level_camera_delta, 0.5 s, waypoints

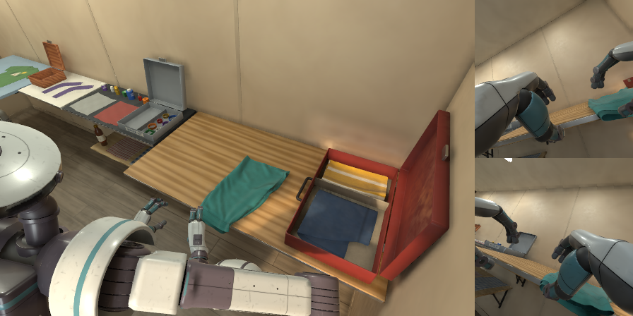R -225 959 654, -16 51 85, 12 -84 53, 68, tips 21 14 153, 30 102 155, 5 102 155. L -374 954 692, 51 49 71, -11 85 -52, 68, tips 21 -14 153, 30 -102 154, 5 -102 154. Base. Camera 1006, -3 67 74, 100 4 0

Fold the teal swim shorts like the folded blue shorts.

R500500500500500500501t500500500i500500500m500500500 L499499500500500500501t500500500i500501500m500501500 B511534358
